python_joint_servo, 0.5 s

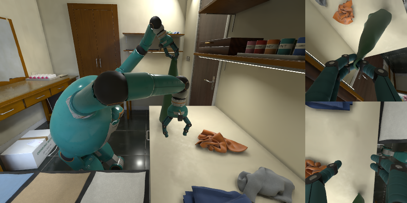R joints 139 73 -104 102 -65 81 45, 504 -214 977, 0 0 -100, -99 -11 0, 69, tips 0 -44 145, 12 43 147, -12 42 147. L joints 161 65 -82 88 100 -107 21, 507 174 1296, 55 13 -83, -71 58 -39, 0, tips 0 6 146, 12 -6 147, -12 -4 147. Torso joints 397. Base. Camera 432 -778 1347, -6 93 -36, 100 7 1
right.servo_j([2.419, 1.279, -1.823, 1.782, -1.142, 1.415, 0.789])
right.gripper.move(0.069)
right.move_thumb(0.000, -0.044, 0.145)
right.move_index(0.012, 0.043, 0.147)
right.move_middle(-0.012, 0.042, 0.147)
left.servo_j([2.805, 1.140, -1.431, 1.533, 1.741, -1.859, 0.363])
left.gripper.move(0.000)
left.move_thumb(0.000, 0.006, 0.146)
left.move_index(0.012, -0.006, 0.147)
left.move_middle(-0.012, -0.004, 0.147)
torso.move(0.397)
base.move(0.000, 0.000, 0.000)

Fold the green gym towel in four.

right.servo_j([2.416, 1.277, -1.824, 1.782, -1.143, 1.413, 0.789])
right.gripper.move(0.070)
right.move_middle(-0.012, 0.043, 0.147)
left.servo_j([2.803, 1.161, -1.420, 1.548, 1.740, -1.833, 0.149])
left.move_thumb(0.000, -0.024, 0.126)
left.move_index(0.012, 0.019, 0.133)
left.move_middle(-0.012, 0.020, 0.133)
torso.move(0.398)
